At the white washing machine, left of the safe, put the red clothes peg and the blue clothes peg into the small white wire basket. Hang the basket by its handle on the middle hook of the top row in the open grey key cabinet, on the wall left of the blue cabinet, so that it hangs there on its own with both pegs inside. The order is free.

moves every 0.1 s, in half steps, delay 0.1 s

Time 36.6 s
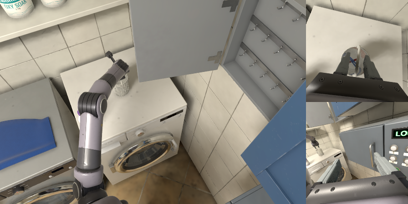C557 R555717194533506594594505467094e509780147 L443747450475582551590500544019e443674357

L500502498500500500500
hold
hold
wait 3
L500500500
L505482497e491494494
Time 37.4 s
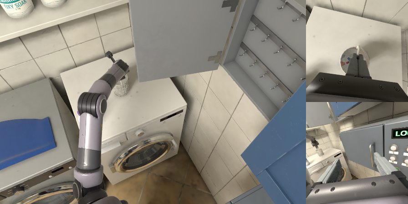C557 R555717194533506594594505467094e509780147 L443747450475582552590499544006e443673356

L514462492500504500500e480486488
L527456487502516500500e470478484
L536466480502528500500e462476483
L540482479500534500500e453486487
L540494481500536500500e444498494
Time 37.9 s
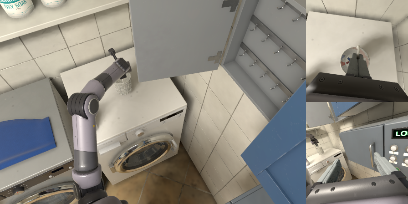C557 R555717194533506594594505467094e510780146 L450739447482582555595500531006e437669353

L540498481500538500500e445504498
L540500481500538500500e456504498
L540500479500538500500
L540500479500538500500
L538500479500538500500
